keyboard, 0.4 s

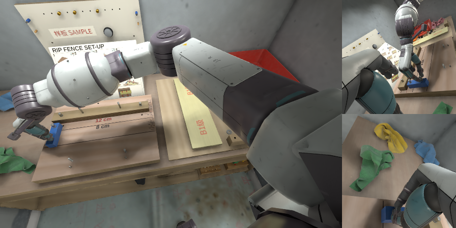R -524 559 293, 2 100 -3, -97 2 25, 0, tips 22 42 152, 25 69 155, 9 55 79. L -712 415 186, 26 94 23, -71 35 -62, 119, tips 21 14 152, 30 -130 154, 6 -130 154. Base. Head -27 54. Camera 656, 0 81 59, 100 0 0

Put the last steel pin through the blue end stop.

R> f6 x1
